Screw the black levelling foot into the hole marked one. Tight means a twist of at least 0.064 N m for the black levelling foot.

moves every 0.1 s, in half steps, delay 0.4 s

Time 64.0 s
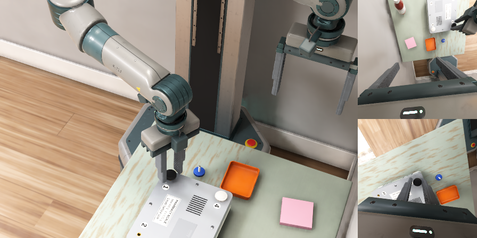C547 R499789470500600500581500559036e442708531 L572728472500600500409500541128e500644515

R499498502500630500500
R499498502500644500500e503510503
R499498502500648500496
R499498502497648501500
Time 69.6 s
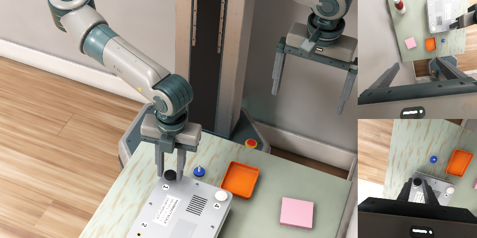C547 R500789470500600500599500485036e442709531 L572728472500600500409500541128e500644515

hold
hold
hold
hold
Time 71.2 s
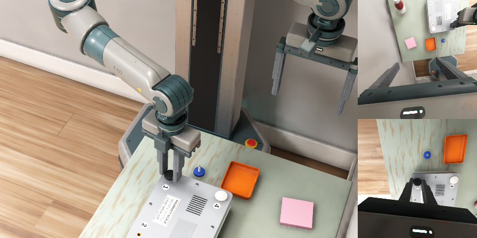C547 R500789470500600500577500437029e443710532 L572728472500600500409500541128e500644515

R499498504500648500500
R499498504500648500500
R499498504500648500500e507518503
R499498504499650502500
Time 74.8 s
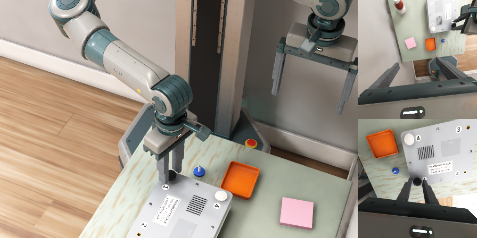C547 R500790469500600500441500420036e443715533 L572728472500600500409500541128e500644515

R499498504500350500500
R499496502500350500500
R499498502501352498500e501484496
R499496502501352498500
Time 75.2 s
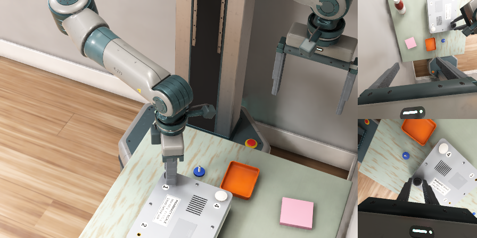C547 R500790469500600500519500402036e443712532 L572728472500600500409500541128e500643515

R499498504500352500500
R501498503500352500500
R499498504500352500500
R499498504501358498500e504490495
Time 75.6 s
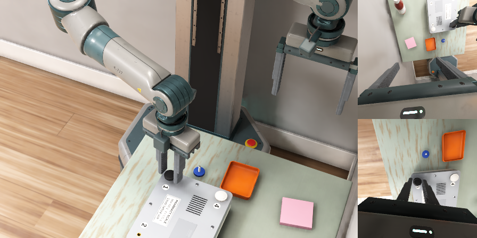C547 R499790469500600500585501448036e443710532 L572728472500600500409500541128e500644515

R499496504501396498500
hold
hold
hold
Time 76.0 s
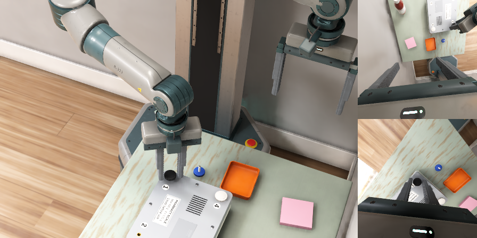C547 R500790470499600500596501527036e443708531 L572728472500600500409500541128e500644515

R499498502
hold
hold
R501498503500546500490
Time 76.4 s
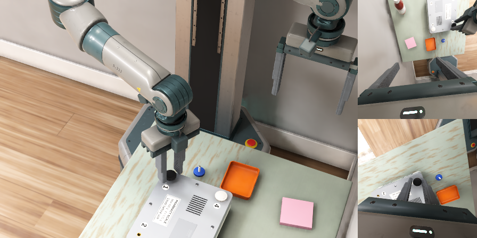C547 R499789470500600500581500558036e442707531 L572728472500600500409500541128e500644515

R499498504500592500500
R499498504499628502500
R499498504499642502500e506512502
R499498504499646502496
R499498504498648499500
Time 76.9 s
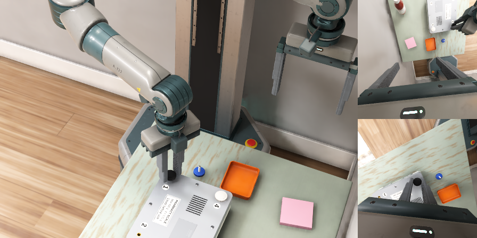C547 R500789469500600500587500549029e442707531 L572728472500600500409500541128e500644515

R499498504498650499500e504514500
R499498504500650500500
R499498504500650500500
R499498504500648500500e506514502
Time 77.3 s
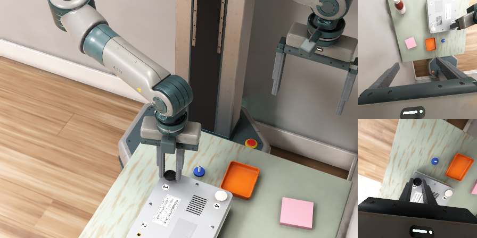C547 R500789469500600500597500474029e442709531 L572728472500600500409500541128e500644515

R499498504500648500500
R499498504500648500500
R499498504500650500500
R499498504500650500500e507516503
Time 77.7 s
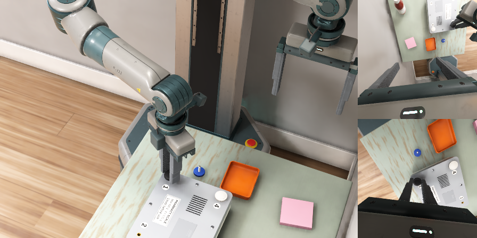C547 R500789469500600500546500411029e442711532 L572728472500600500409500540128e500644515

R499498504500650500500
R499498504500650500500
R499498504500648500500
R499498504500648500500e512520502
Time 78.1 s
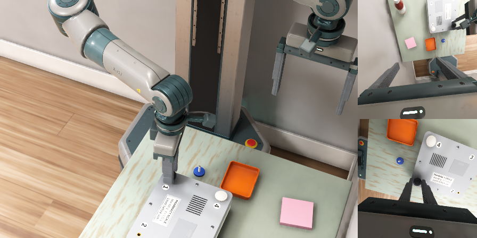C547 R500790469500600500466500406029e442714532 L572728472500600500409500541128e500644515

R499498504500648500500
R499498504500650500500
R499498504500650500500
R499498504500650500500e513522505
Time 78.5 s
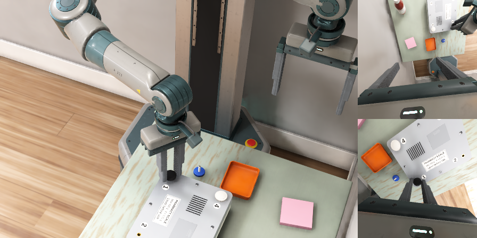C547 R500790469500600500408500462029e443717533 L572728472500600500409500541128e500644515

R499498504500648500500
R499498504500648500500
R499498504500648500500
R499498504500650500500e519526507
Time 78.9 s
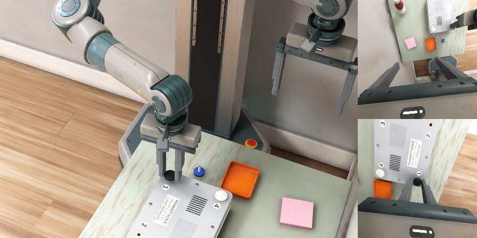C547 R500790469500600500409500542029e444721534 L572728472500600500409500541128e500644515

R499498504500650500500
R499498504500634500500
R499498504500558500500e508506501
R499498504500468500510
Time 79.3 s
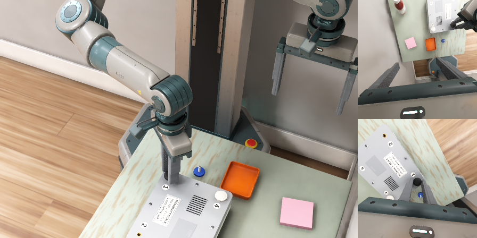C547 R500790469500600500470500595029e446725536 L572728472500600500409500541128e500644515

R499498504500398500507
R499498504500366500500
R499496502500356500500e490468488
R501498503500354500500
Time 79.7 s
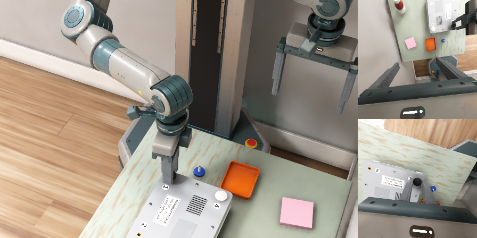C547 R500790469500600500528500596029e448729537 L572728472500600500409500541128e500644515

R499498502500352500500
R499498502500352500500
R499498504502350501500e495468490
R499496504502352501500
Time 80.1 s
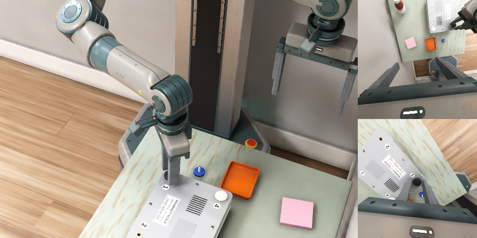C547 R500790470500600500459500591036e446725536 L572728472500600500409500541128e500644515

R499496504502352501500
R499496502501352498500
R499498502501350498500
R499498502500350500500
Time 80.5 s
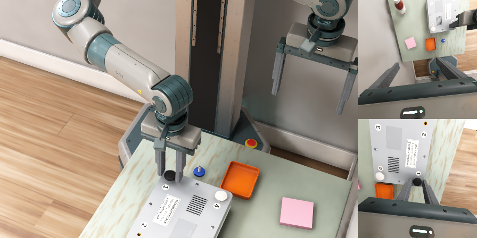C547 R500790470499600500405500531036e444721534 L572728472500600500409500541128e500644515

R499498502500352500500e500478494
R500498504500352500500
R499498504500352500500
R499496504500352500500
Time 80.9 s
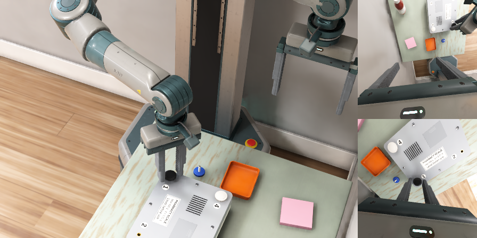C547 R500790470500600500413500451036e443717533 L572728472500600500409500540128e500644515

R499496502500352500500e502480494
R499498502500350500500
R499498502500350500500
R499498502501350498500
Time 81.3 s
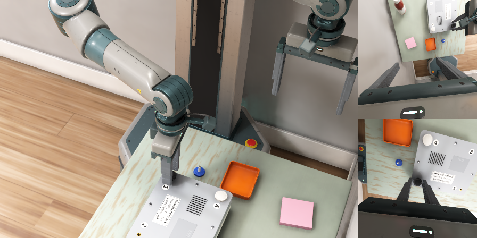C547 R500790470500600500477500403036e443714532 L572728472500600500409500541128e500644515

R499496504500352500500
R499498504500352500500e501486496
R499498504500352500500
R499498502500352500500
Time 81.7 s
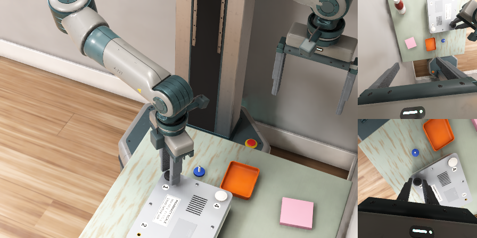C547 R500790469500600500556500417036e443711532 L572728472500600500409500541128e500644515

R499496502500352500500
R501496503501358498500e503490497
R500496504501396498500
hold
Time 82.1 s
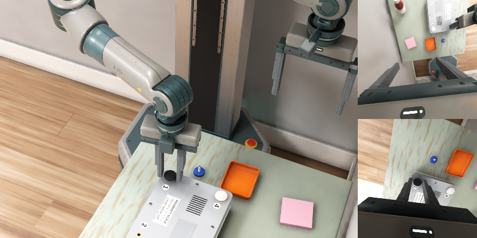C547 R499790470499600500599501485036e442709531 L572728472500600500409500541128e500644515

R499498504500476500500
hold
hold
hold
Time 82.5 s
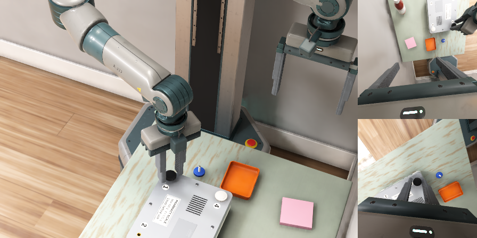C547 R500790469500600500585500553036e442707531 L572728472500600500409500541128e500644515

hold
R499498502500546500490
R499498502500592500500
R499498502500630500500e506512502
R499498502498644499500
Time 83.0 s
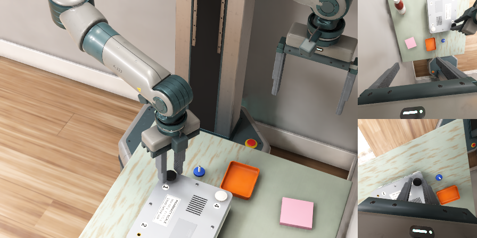C547 R500790470500600500581500558036e442707531 L572728472500600500409500541128e500644515

R499498502498648499500
R499498502500648500496e506514502
R499498502500648500500
R499498504500648500500
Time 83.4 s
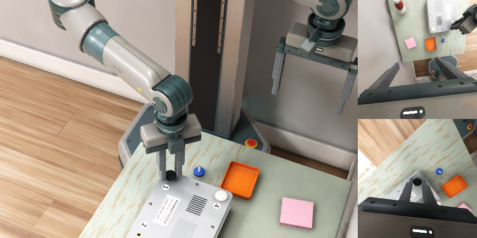C547 R500790470500600500597500524029e442708531 L572728472500600500409500541128e500644515

R499498504499648502500e506512502
R499498504499650502500
R499498504500650500500
R499498504500650500500e506514502
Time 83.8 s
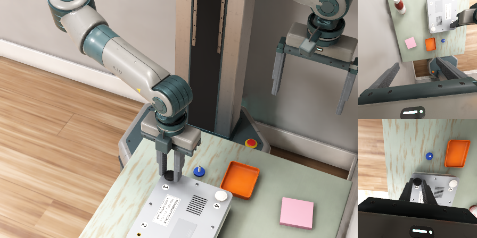C547 R500790469500600500584500445029e442710531 L572728472500600500409500541128e500644515

R499498504500648500500
R499498504500648500500
R499498504500648500500
R499498504500648500500
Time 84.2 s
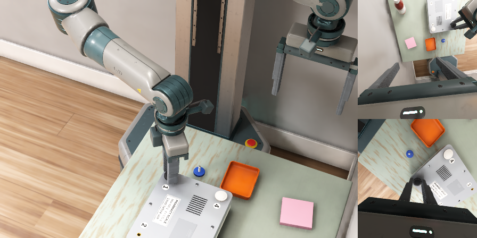C547 R500790469500600500516500401029e442712532 L572728472500600500409500540128e500644515

R499498504500650500500e509518504
R499498504500650500500
R499498504500650500500
R499498504500648500500
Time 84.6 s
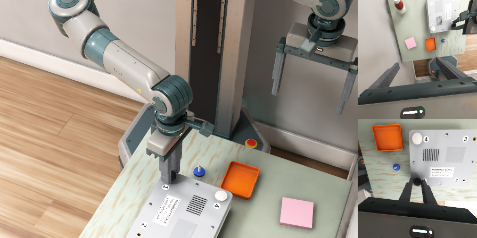C547 R500790469500600500438500421029e443715533 L572728472500600500409500541128e500644515

R499498504500648500500e511520504
R499498504500648500500
R499498504500648500500
R499498504500650500500
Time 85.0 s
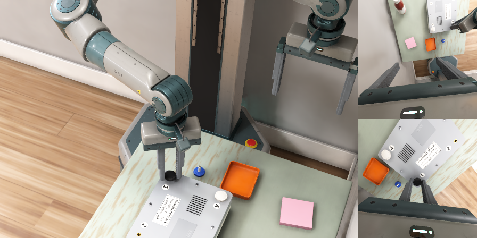C547 R500790469500600500400500493029e443718534 L572728472500600500409500541128e500644515

R500498504500650500500e517524506
R500498504500650500500
R500498504500648500500
R499498504500638500500
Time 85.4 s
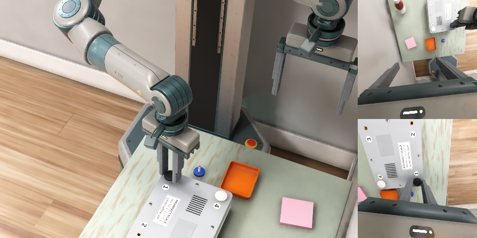C547 R499790469500600500427500568029e445722535 L572728472500600500409500541128e500644515

R499498504500588500500
R499498504500528500500e504500500
R499498504500482500500
R499498504500460500500
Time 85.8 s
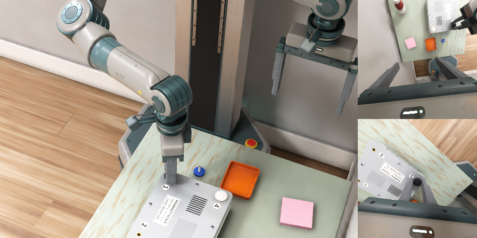C547 R499790469500600500501500600029e447726536 L572728472500600500409500541128e500643515

R499498504500454500500
R500498504500446500510
R500498504500420500507
R499498502500390500500e491474490
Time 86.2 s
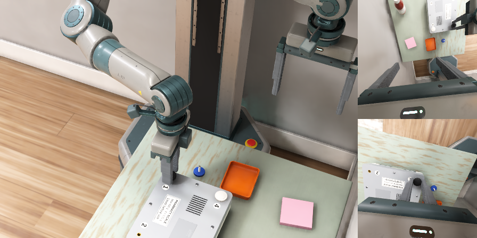C547 R499790469500600500532500595029e448728537 L572728472500600500409500540128e500643515

R499498502500368500500
R497498501500358500500
R497498501500354500500
R499496502502352501500
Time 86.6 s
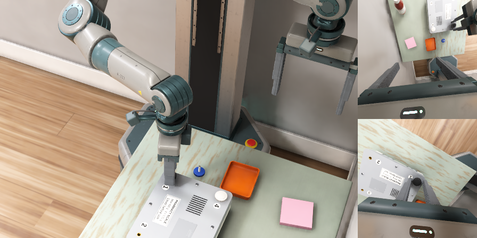C547 R500790470500600500502500600036e447727537 L572728472500600500409500541128e500643515

R499496504502350501500e497470490
R501496503500350500500
R499498504501352498500
R499498504501352498500
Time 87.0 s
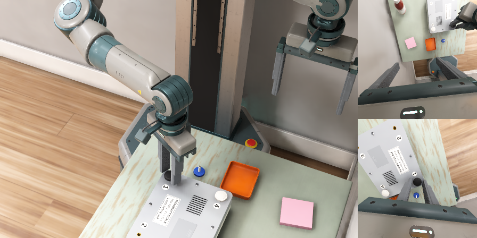C547 R500790469500600500441500581036e445723535 L572728472500600500409500541128e500644515

R499498504500352500500e500476489
R499498504500352500500
R499496502500350500500
R499496502500350500500
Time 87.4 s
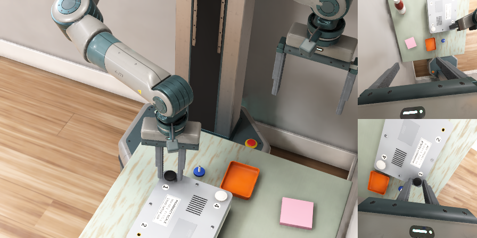C547 R500790469500600500400500501036e444718534 L572728472500600500409500541128e500643515

R501498503500350500500
R499498502500352500500e502482494
R499498504500352500500
R499498504500352500500
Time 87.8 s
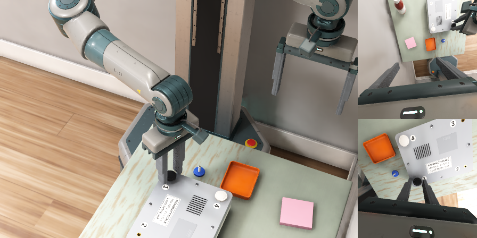C547 R499790470500600500424500435036e443715533 L572728472500600500409500540128e500644515

R499496502500352500500
R499496502500352500500e504484495
R499496502500352500500
R499498504500350500500
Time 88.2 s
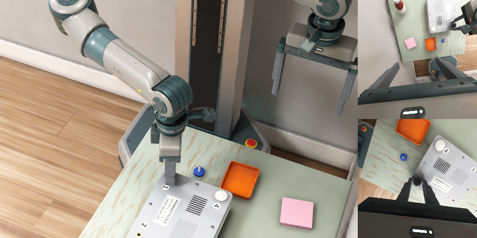C547 R500790470500600500508500400036e443712532 L572728472500600500409500541128e500644515

R500498504501350498500
R499498502501352498500e503488497
R499498502500352500500
R499496502500360500500
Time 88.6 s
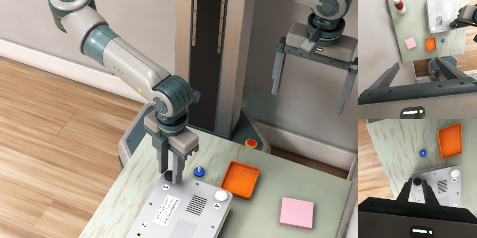C547 R499790469499600500578501438036e443710531 L572728472500600500409500541128e500644515

R499498504500396500500
R499498504
hold
hold
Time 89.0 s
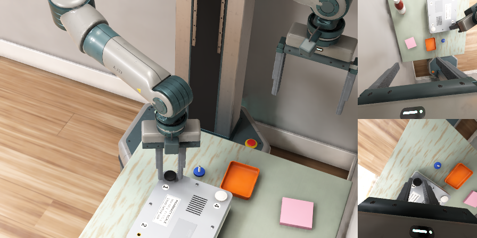C547 R500790470500600500600500506036e442708531 L572728472500600500409500541128e500644515

hold
hold
R499498502500546500490
R499498502500592500500e503508503
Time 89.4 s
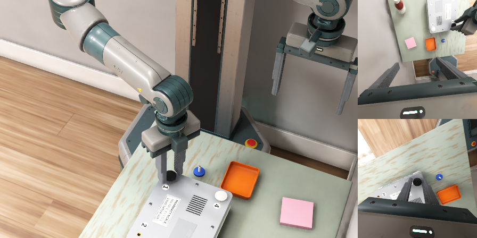C547 R499790470499600500582500557036e442707531 L572728472500600500409500541128e500644515

R501498503498628499500
R499498504498642499500e503506499
R499498504498646499500
R499498504500648500496
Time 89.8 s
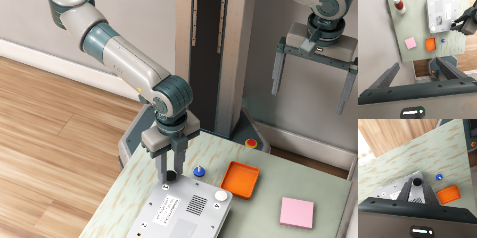C547 R499790469500600500584500554036e442707531 L572728472500600500409500541128e500644515

R499498504500648500500
R499498504500648500500
R499498504500648500500e506514502
R499498504500650500500
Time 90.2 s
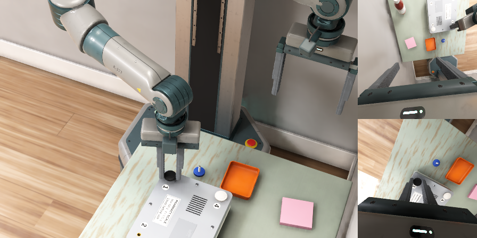C547 R500790469500600500599500483029e442708531 L572728472500600500409500541128e500644515

R499498504500650500500
R499498504500650500500
R499498504500648500500e507516503
R499498504500648500500
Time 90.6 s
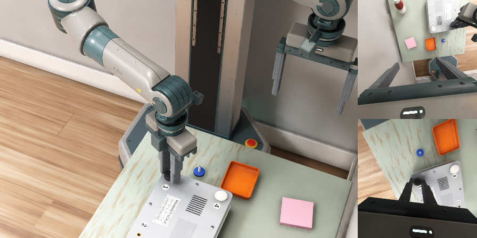C547 R500790469500600500555500416029e442711532 L572728472500600500409500540128e500644515

R499498504500648500500
R499498504500648500500
R499498504500650500500e507518503
R499498504499650502500
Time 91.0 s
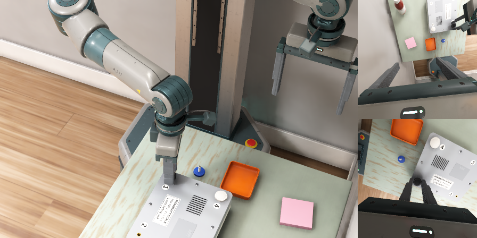C547 R500790469500600500485500401029e443713532 L572728472500600500409500541128e500644515

R499498504499650502500
R499498504500648500500
R500498504500648500500e514520503
R500498504500648500500
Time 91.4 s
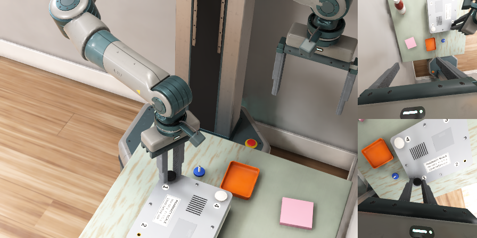C547 R500790469500600500412500453029e443717533 L572728472500600500409500541128e500643515

R500498504500648500500
R500498504500648500500
R500498504500648500500e515522506
R500498504500650500500
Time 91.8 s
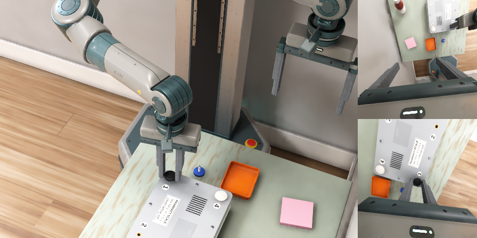C547 R499790469500600500406500533029e444720534 L572728472500600500409500541128e500644515

R500498504500650500500
R499498504500634500500
R499498504500556500500
R500498504500468500510e497490497
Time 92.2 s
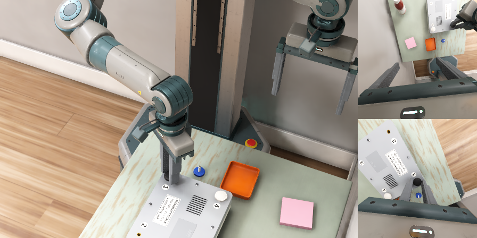C547 R499790469499600500460500592029e446724535 L572728472500600500409500541128e500644515

R500498504501398498507
R499498502501366498500
R497498501501356498500
R497498501500354500500e491470490
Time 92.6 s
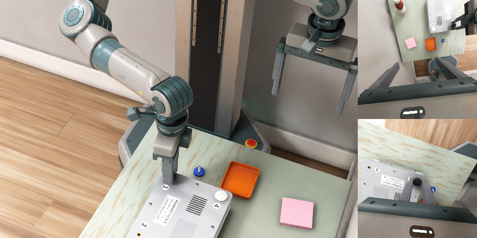C547 R499790469499600500529500596029e448728537 L572728472500600500409500540128e500644515

R499498504500352500500
R499496504500352500500
R499496504500352500500
R499498502501352498500e497474492
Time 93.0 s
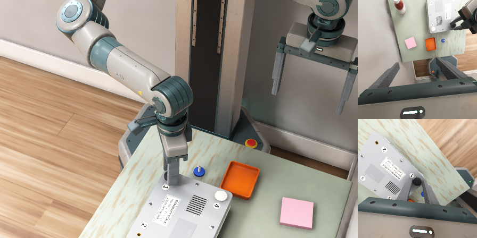C547 R500790470500600500468500595036e446724535 L572728472500600500409500541128e500644515

R499498502500350500500
R499496502500350500500
R500498504500350500500
R499496502500352500500
